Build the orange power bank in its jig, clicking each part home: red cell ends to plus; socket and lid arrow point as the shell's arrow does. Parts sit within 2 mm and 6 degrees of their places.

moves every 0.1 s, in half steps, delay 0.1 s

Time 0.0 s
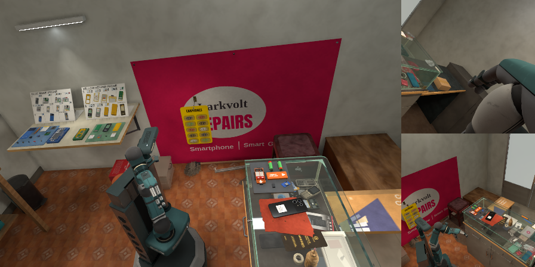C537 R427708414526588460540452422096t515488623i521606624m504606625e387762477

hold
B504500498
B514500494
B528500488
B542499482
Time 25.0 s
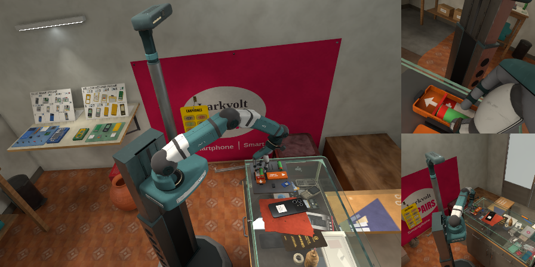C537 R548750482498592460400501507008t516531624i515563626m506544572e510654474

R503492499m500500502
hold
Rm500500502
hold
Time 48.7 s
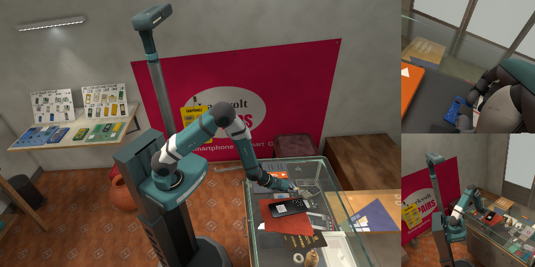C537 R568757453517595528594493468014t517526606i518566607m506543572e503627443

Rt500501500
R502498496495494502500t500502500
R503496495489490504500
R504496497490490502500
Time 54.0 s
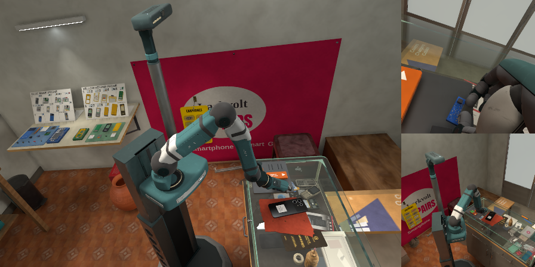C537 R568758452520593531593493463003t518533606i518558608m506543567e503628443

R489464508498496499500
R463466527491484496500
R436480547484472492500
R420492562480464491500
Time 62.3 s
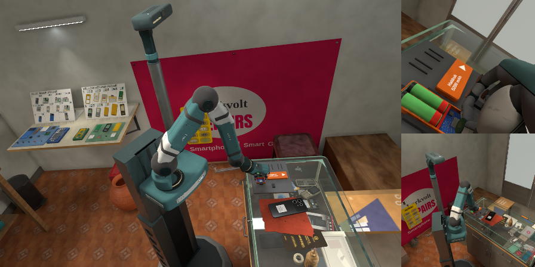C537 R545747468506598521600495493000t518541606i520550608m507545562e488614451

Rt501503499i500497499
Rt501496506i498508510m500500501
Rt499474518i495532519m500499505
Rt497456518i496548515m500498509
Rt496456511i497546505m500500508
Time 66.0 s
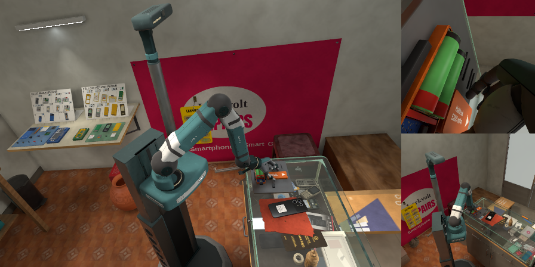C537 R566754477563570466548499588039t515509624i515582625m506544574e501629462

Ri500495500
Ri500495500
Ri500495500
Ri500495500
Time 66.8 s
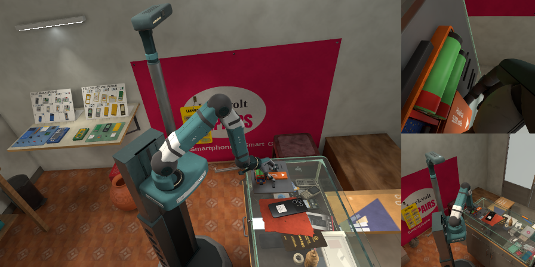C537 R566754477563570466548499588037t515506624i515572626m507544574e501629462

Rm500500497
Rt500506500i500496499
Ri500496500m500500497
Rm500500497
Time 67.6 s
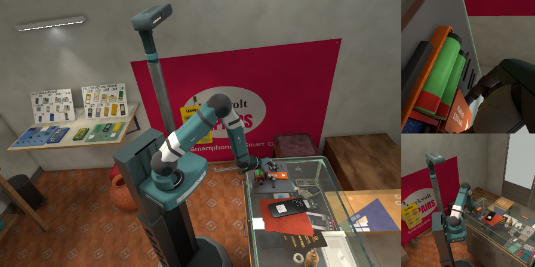C537 R566754477558574467551498586033t515509624i516571626m507544568e500628461

R516494494522530533500
R517496493526536534500
R519496489527540533500
R519496487528542529500t500506500i500495499
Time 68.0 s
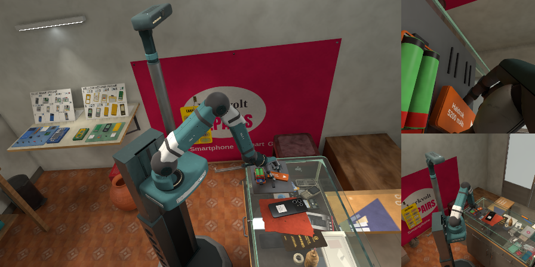C537 R568754476535589470568498573032t515510624i516570626m507544568e499625458

R519496487530544525500
R519498487530546521500
R518498484531548519500
R514500485531548515500
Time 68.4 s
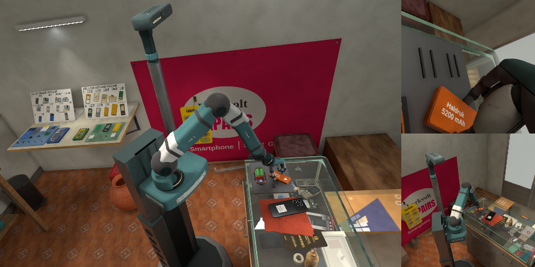C537 R572754474509598485590499544031t515510624i515570626m507544568e500625455

R512500484531548510500
R509500486531548508500
R503500488532548507500
R501500489534546503500
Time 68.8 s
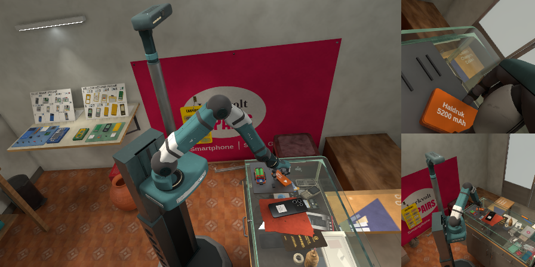C537 R573754472500600506599499511031t515511625i515570625m507544568e501626453

R499500488536548499500
R498502490537546497500
R496502489537544493500
R495502491537542491500
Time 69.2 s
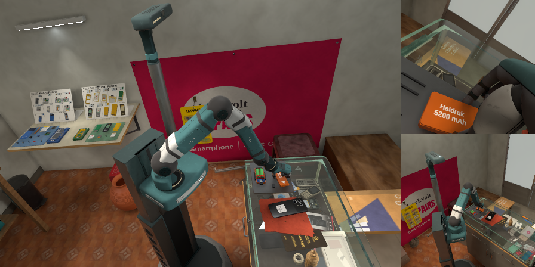C537 R573754471506596528598499482031t515511624i515570625m507544568e501626451

R494504490536538489500
R494504493530530488500
R496504494522522491500
R499504497513512495500t502504500
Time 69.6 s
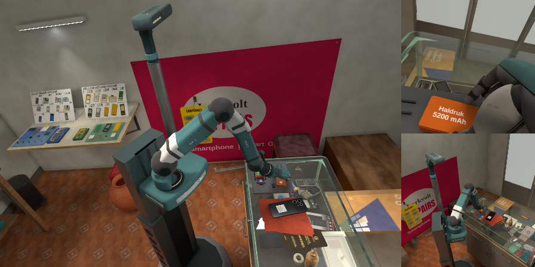C537 R573754470523585547590499457031t515511624i515569625m507544568e503628451

hold
hold
hold
R499498497t500503500i500497500
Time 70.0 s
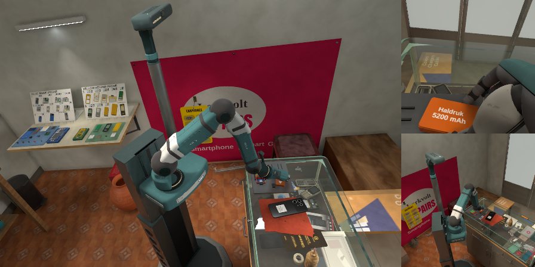C537 R573754470525584548589499455031t516511625i515569625m507544568e503629451

R499498497498498499500t500501500i500499500
R500498500493494501500t500499500i500501500
R500498500489490504500t500497500i500503500
R500496500481484507500t500495500i500505500
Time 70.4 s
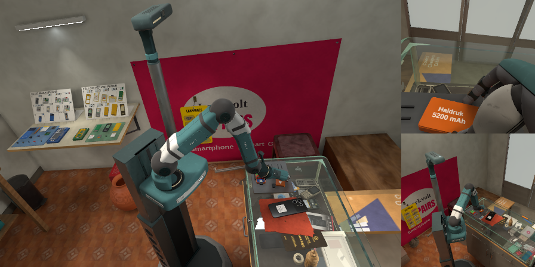C537 R572754470523586546591498458032t516510625i515570626m507544568e503628451

R500496500478480509500
R500496500479480508500t500501500i500508500m500500503
R500498500484484506500t500505500m500500504
R498498499t500506500m500500505
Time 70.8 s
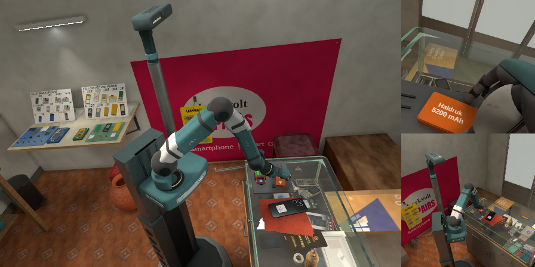C537 R572753470513592536595498470038t516507625i515577626m507544570e501626451

R498498499496496503500
hold
R500500500500500500500t499501500
hold
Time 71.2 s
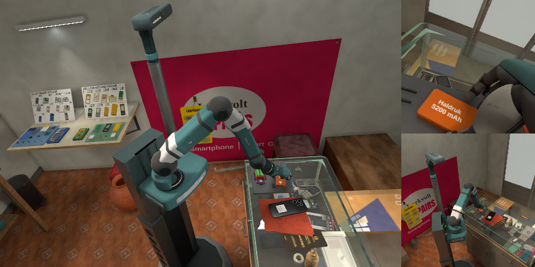C537 R572753470511593534596499473035t516512625i515580626m507544573e501626451

Rm500500501
Rt500505500i500495500
R500502500497498501500
R500504500497496501500i500495500
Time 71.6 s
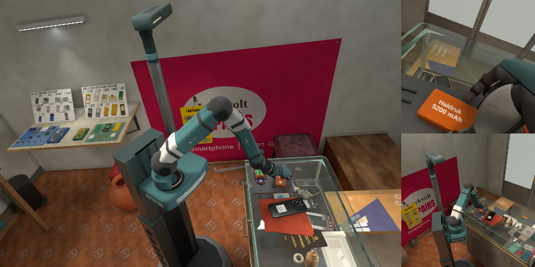C537 R572754470511594534596499473030t515515625i515577626m507544574e501626451

R499502502497496501500t500504500i500494500
Rt500504500i500494500
R500502500t500501499i500497499
Rt500505499i500494499m500500499
Rt500509499i501490498m500500497
Rt500510499
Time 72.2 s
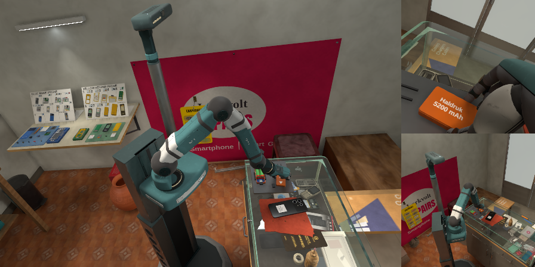C537 R572754470510594533597499474028t515516624i515574626m507544574e501626451

Rt500511499i501490498m500500497
Rt500510499m500500497
Rm500500497
R501498498m500500497
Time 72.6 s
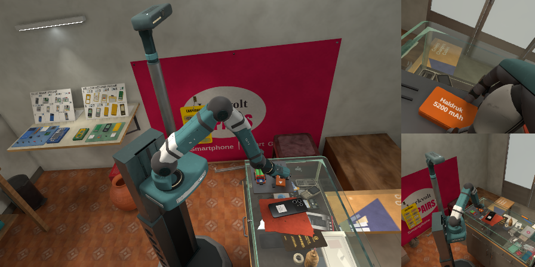C537 R572754470510594533597499474027t515517624i515573625m507544569e501626451

R501494498
R500476500m500500497
R493458501500498500500t500509499i501492499m500500497
R462454511497492501500t501506499i501495499m500500497
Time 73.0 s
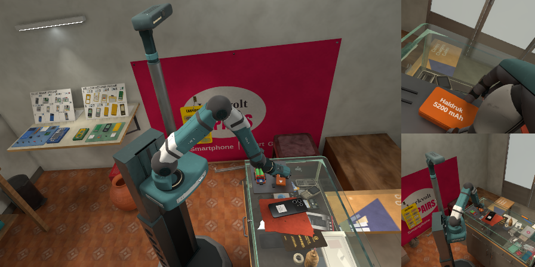C537 R571749470510594533597499475027t515517624i515573625m507544566e498623450

R427466523493486501500i501496500m500501499
R406482531493480501500m500500501
R402494533490478502500i501494499
R418500528492480503500t500506500i501492499
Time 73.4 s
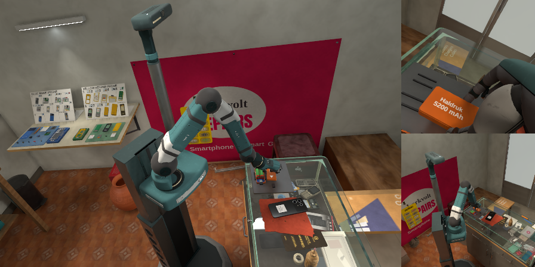C537 R554745475506596528599498487027t515517624i515574626m507544566e489615452

R439502522495486502500t500507499i501491498
R465504514t500509499m500501498
Rt500510498i500491498
Rt501511499m500501498
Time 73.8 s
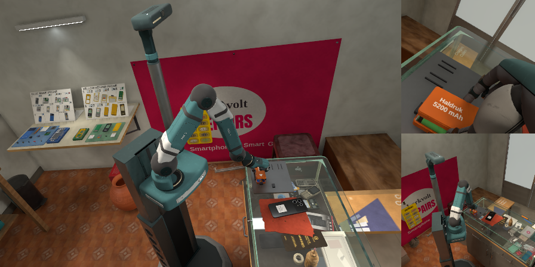C537 R546745477503596526600499493027t515517624i515573625m507545565e487613454

Ri501490499m500500498
hold
hold
R499510502500498500500t500508499i501491499
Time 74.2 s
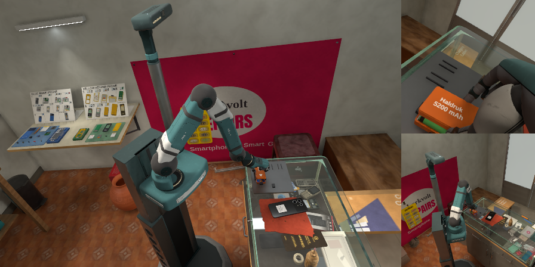C537 R546745478503596527600499493027t515517625i515573626m507545563e487613454

R498520504498496499500t500505499i501494499m500500501
R498522504i501495499m500500502
R499518502m500499503
R500512500i500495499m500499503
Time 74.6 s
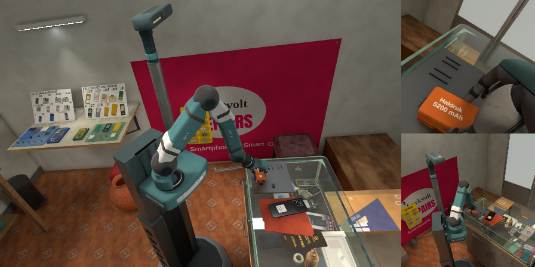C537 R546749478503597526600498495028t515517624i516574626m507544565e490616455

R499512497i500494499
Rt500507499i500493499
Rt501508499i501492498m500501499
Rt501509499i501491498m500501498
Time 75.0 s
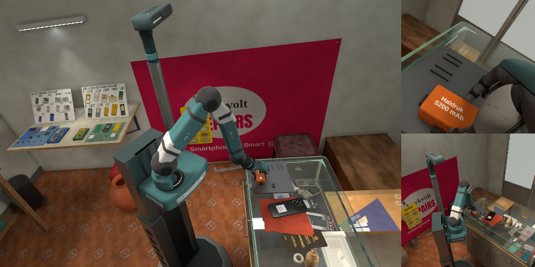C537 R546751478503597526600498495027t515517624i515573625m507544566e491617456

Rt501510499i501490498
Rt501513498i501487498
R500502500t502521496i503480495
R500504500t503527494i504474493m500500499
R500506500
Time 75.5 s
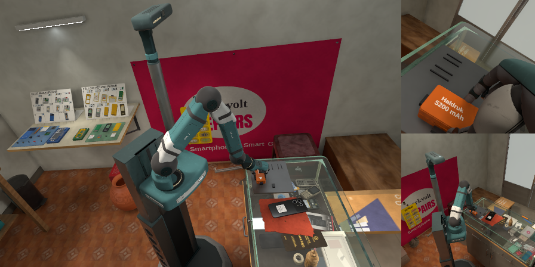C537 R546751478503597526600498495026t515518624i515573625m507545565e491617456

R500510500t502527493i503474492m500500499
R500514500
R500518500m500500499
R500518500
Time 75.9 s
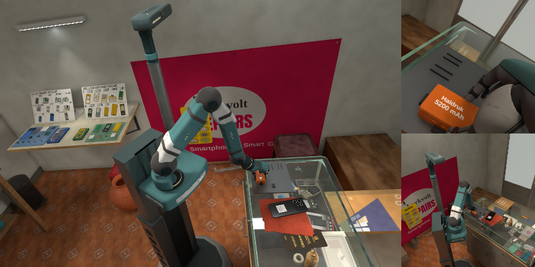C537 R546751478503597526600498495026t516518624i515572625m507545564e492618456

R500518500
R500518500
R500516500
R500510500
R500504500
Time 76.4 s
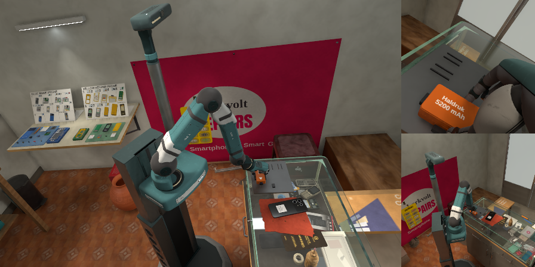C537 R546752478503597526600498495026t515518624i515572625m507545563e492618456

R500502500
hold
hold
R500500500t502521496i503480495
R501498498t501507499i501493499
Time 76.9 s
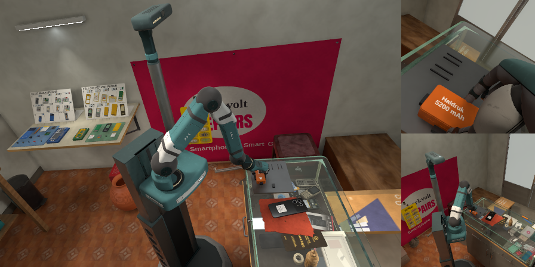C537 R546751478503597526600498495026t515517624i515572625m507545563e492617456

R501496498t500499500i500501500
R501492498t500497500i500503500
R501478498t500495500i500505500
R499462497501500498500t500484500i500518500m500499505
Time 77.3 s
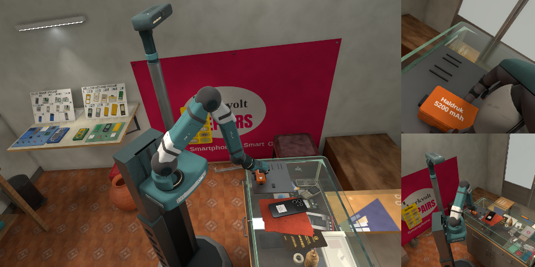C537 R546749478503597526600498495031t515514624i515575625m507545563e490616455

R495442487502502490500t500487500i500516500m500498507
R493428477505506480500t500492500i500511500m500498508
R492420470508506475500m500500506
R492424470508506475500m499501505
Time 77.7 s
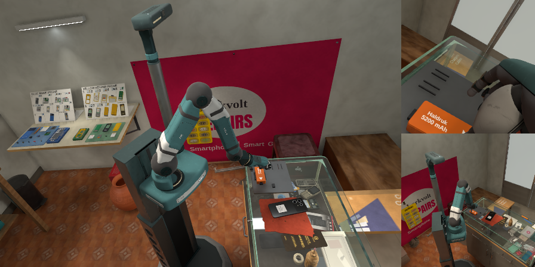C537 R545734473517594529598485491049t515502624i515591625m507543572e480608451

R494438475506506478500
R496454480503504484500
R498476490502502492500
hold
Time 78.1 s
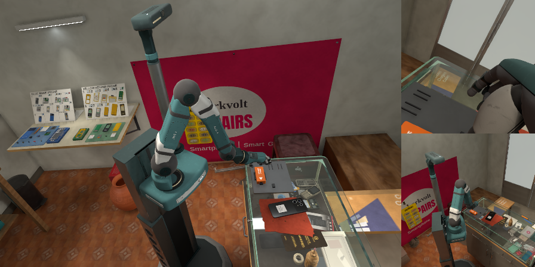C537 R545725470527592530596476488050t515503624i515591625m506544574e472603448

hold
hold
hold
hold
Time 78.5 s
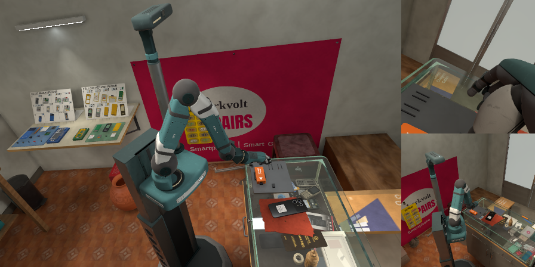C537 R545725470527592530596476488050t515503624i515591625m506544574e472603448

hold
hold
hold
hold
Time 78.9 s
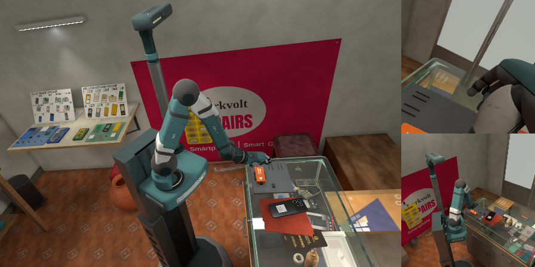C537 R545726470527592530596476488050t515503624i515591625m506544574e472603448

hold
hold
hold
hold
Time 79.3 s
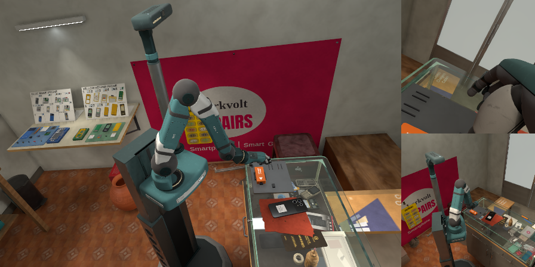C537 R545726470527592530596476488050t515503624i515591625m506544574e472603448

done
